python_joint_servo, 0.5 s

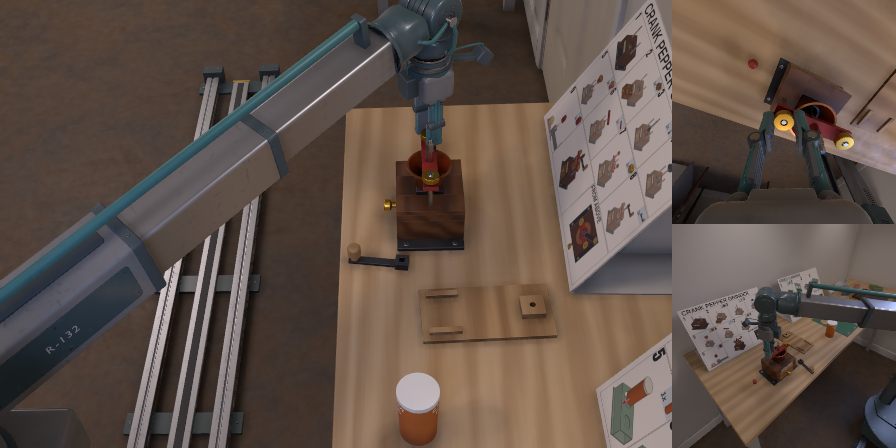R joints 46 98 198 198 0 -98 -161, 644 -606 151, 0 0 -100, -90 -43 0, 25. Torso joints 597. Camera -441 -549 1096, 68 7 -73, 3 -100 -7
arm.servo_j([0.795, 1.702, 0.198, 0.198, -0.001, -1.703, -2.814])
arm.gripper.move(0.025)
torso.move(0.597)

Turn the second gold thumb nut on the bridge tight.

arm.servo_j([0.796, 1.702, 0.198, 0.198, 0.000, -1.704, -2.204])
arm.gripper.move(0.012)
